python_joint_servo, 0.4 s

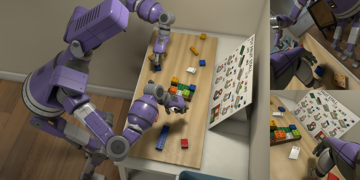R joints 95 44 -65 119 46 -82 53, 525 -100 85, 0 -1 -100, 97 25 0, 46, tips 15 16 124, 23 77 125, 6 77 126, -10 41 66. L joints 93 69 -63 104 116 -81 -74, 421 247 76, 0 -1 -100, 25 97 -1, 54, tips 15 -12 125, 24 -81 126, 6 -81 125, -10 -41 66. Torso joints 354. Base. Camera 507 -1076 1498, -10 61 -79, 99 10 -5
right.servo_j([1.661, 0.775, -1.139, 2.078, 0.810, -1.423, 0.922])
right.gripper.move(0.046)
right.move_thumb(0.015, 0.016, 0.124)
right.move_index(0.023, 0.077, 0.125)
right.move_middle(0.006, 0.077, 0.126)
right.move_ring(-0.010, 0.041, 0.066)
left.servo_j([1.618, 1.213, -1.096, 1.821, 2.031, -1.410, -1.297])
left.gripper.move(0.054)
left.move_thumb(0.015, -0.012, 0.125)
left.move_index(0.024, -0.081, 0.126)
left.move_middle(0.006, -0.081, 0.125)
left.move_ring(-0.010, -0.041, 0.066)
torso.move(0.354)
base.move(0.000, 0.000, 0.000)

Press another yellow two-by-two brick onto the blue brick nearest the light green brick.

right.servo_j([1.660, 0.775, -1.140, 2.077, 0.809, -1.422, 0.922])
left.servo_j([1.618, 1.178, -1.114, 1.743, 2.017, -1.751, -1.782])
left.move_index(0.024, -0.082, 0.126)
